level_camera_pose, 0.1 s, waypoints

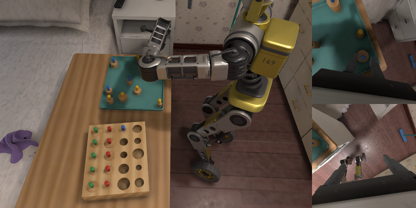R 200 673 1188, 0 100 0, 46 0 89, 110. L -26 835 955, -24 95 19, 62 0 79, 36. Base. Camera 923, -1 80 60, 100 1 0
R550668547500600500546500589110 L493709489476595519562500579036 B500500500

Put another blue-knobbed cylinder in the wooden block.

L493709489476595520562500579036
